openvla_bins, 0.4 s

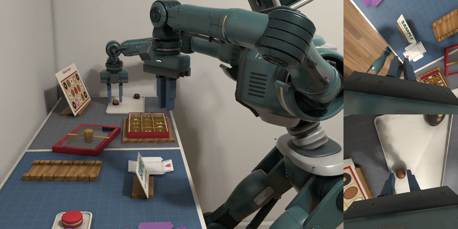R -233 -63 1672, -1 95 31, 100 -2 9, 32. L -13 -25 964, -1 96 29, -72 -21 66, 16. Base. Camera 467, 2 -95 -30

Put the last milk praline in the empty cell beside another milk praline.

128 128 128 128 128 128 58 128 128 128 128 128 128 37 128 128 128
